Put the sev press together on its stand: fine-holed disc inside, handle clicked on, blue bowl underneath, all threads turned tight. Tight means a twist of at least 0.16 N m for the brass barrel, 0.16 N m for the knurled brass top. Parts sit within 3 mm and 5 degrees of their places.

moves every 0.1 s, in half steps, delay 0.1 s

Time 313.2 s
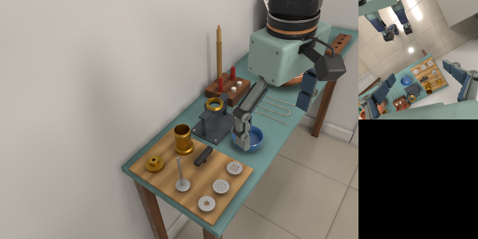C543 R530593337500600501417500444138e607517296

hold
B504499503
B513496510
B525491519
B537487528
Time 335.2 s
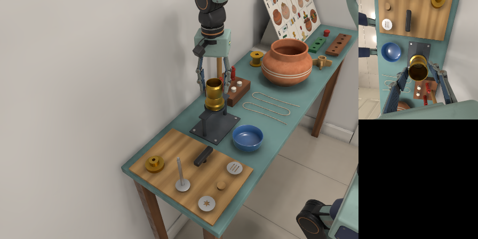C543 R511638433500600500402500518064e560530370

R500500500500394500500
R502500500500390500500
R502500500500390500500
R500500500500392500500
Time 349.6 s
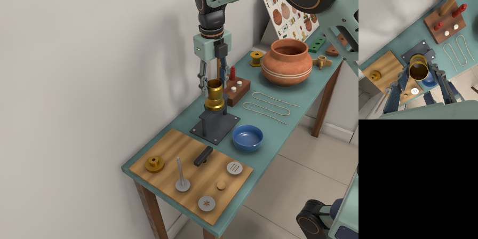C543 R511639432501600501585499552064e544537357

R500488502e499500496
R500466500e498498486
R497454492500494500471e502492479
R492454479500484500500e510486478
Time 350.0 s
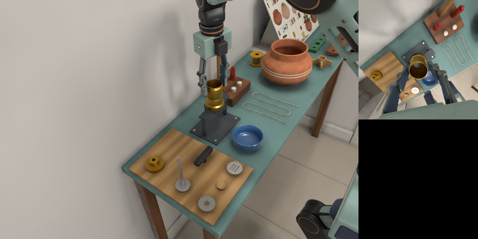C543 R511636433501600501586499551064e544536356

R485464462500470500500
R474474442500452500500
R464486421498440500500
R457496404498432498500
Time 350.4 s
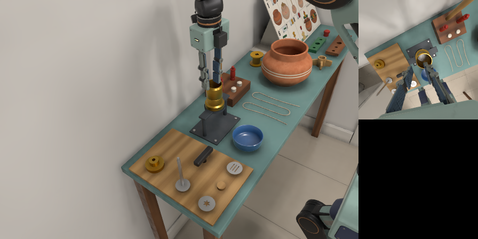C543 R508628425500600501572499569035e548532350

R453506396500428498500
R451514393500430500500
R451518395500432500500
R451522395500432500500
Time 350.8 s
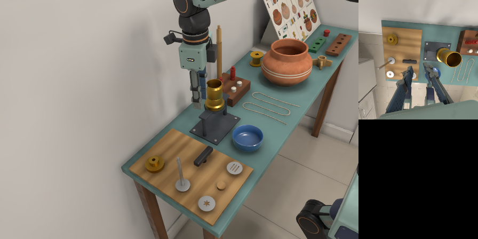C543 R498628403500600501527499596035e553527342

R451524395498432500500
R452524401498432500500
R458522414498438500500
R468520431500446500500
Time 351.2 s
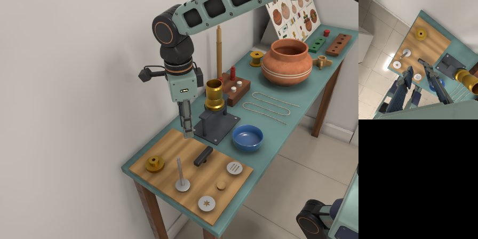C543 R487633380500600501476499597035e554527336

R477520447500458500500
R484520466498474500500
R491514483498488500500
hold
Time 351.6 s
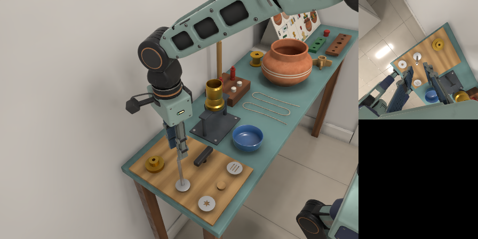C543 R481638368501600501446499584035e552528334

hold
hold
R500500500500500500500
R502508500
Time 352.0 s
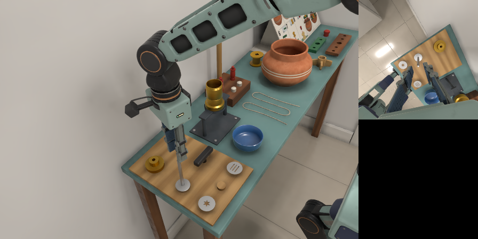C543 R481639368500600501445500583035e551529334

R502522502
R503534504
R500542502
R502544500
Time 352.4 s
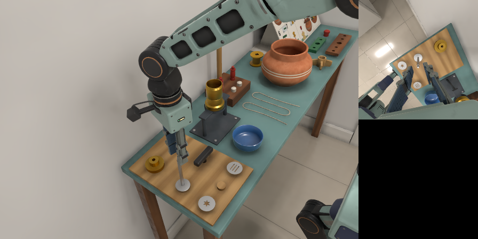C543 R481643368501600501445500583035e550530334

R500534500
R500520500
hold
hold
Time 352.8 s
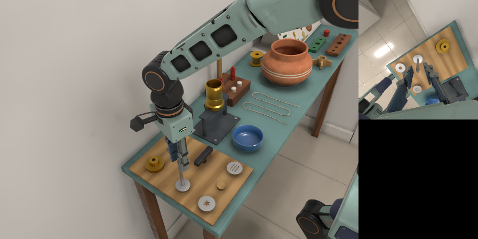C543 R481650368501600501445500583035e546532334

R500500500500500502465
hold
hold
hold
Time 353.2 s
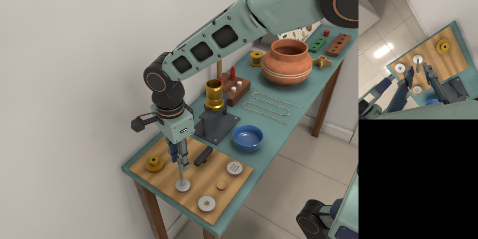C543 R481650368500600501445499583026e547532334

hold
hold
hold
hold
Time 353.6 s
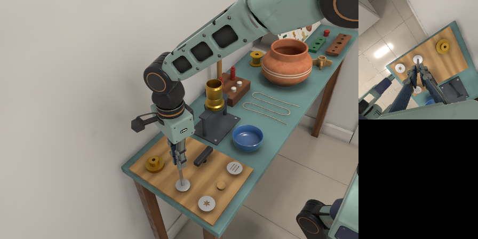C543 R481650368500600501445499583009e547532334

R500476502500496500500
R504452510500492500500
R513432526500482500500
R520422545500468500500
